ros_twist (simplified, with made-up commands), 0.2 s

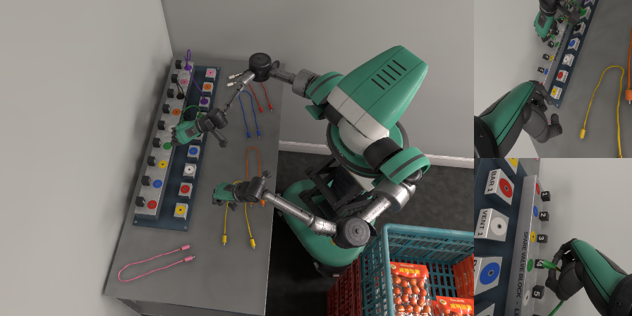R 637 -418 144, 26 -68 -69, 96 24 12, 1, tips 18 36 106, 19 58 108, 7 45 63, -10 42 56, -22 41 51. L 622 -44 180, 24 9 -97, -34 94 0, 11, tips 17 -28 106, 18 -65 108, 6 -44 74, -10 -40 66, -22 -39 60. Base. Camera 846 467 1412, -25 -45 -86, -86 51 -2

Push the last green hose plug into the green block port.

right_twist: {linear: {x: 0.082, y: -0.099, z: -0.021}, angular: {x: -0.66, y: -0.04, z: 0.27}}
right_gripper: {position: 0.000}
right_thumb: {thumb_x: 0.000, thumb_y: 0.000, thumb_z: 0.000}
right_index: {index_x: 0.000, index_y: 0.000, index_z: 0.000}
right_middle: {middle_x: 0.000, middle_y: 0.000, middle_z: 0.000}
right_ring: {ring_x: 0.000, ring_y: 0.000, ring_z: 0.000}
right_little: {little_x: 0.000, little_y: 0.000, little_z: 0.000}
left_twist: {linear: {x: -0.002, y: -0.015, z: -0.009}, angular: {x: -0.01, y: -0.01, z: -0.07}}
left_gripper: {position: 0.012}
left_thumb: {thumb_x: 0.000, thumb_y: 0.000, thumb_z: 0.000}
left_index: {index_x: 0.000, index_y: 0.000, index_z: 0.000}
left_middle: {middle_x: 0.000, middle_y: 0.000, middle_z: 0.000}
left_ring: {ring_x: 0.000, ring_y: 0.000, ring_z: 0.000}
left_little: {little_x: 0.000, little_y: 0.000, little_z: 0.000}
cmd_vel: {linear: {x: 0.000, y: 0.000}, angular: {z: 0.00}}
